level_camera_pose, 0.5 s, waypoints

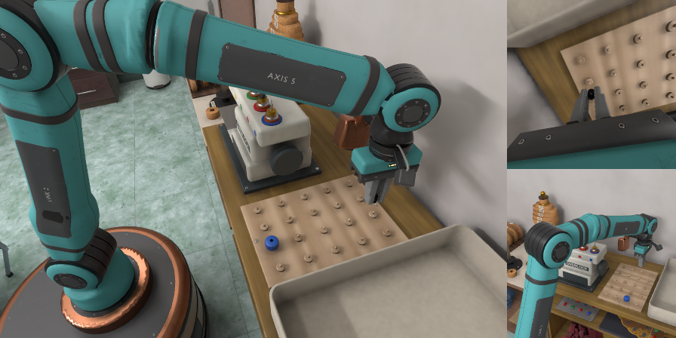R 210 471 411, 0 100 0, -98 0 -18, 12. Camera 530, -5 67 74, 100 8 0
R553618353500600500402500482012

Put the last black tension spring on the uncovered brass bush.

R522579374500600500402500482000
